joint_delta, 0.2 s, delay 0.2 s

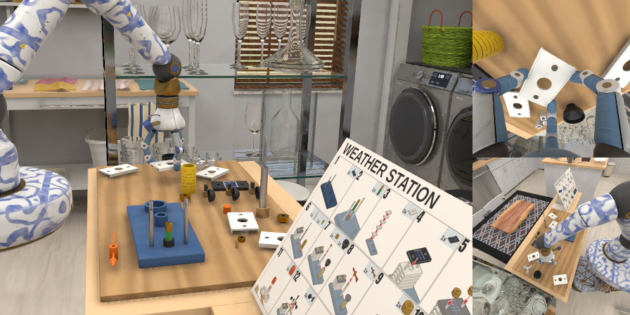R joints -31 34 -3 102 3 44 -82, 474 229 942, 1 0 -100, -32 95 0, 68, tips 0 -48 147, 34 21 146, -33 20 146. Torso joints 579. Base. Camera 281 -1132 1336, 26 93 -27, 96 -26 3

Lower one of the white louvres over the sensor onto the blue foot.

R592361479591496551432484t500512498i492494499m507494499 B500500500
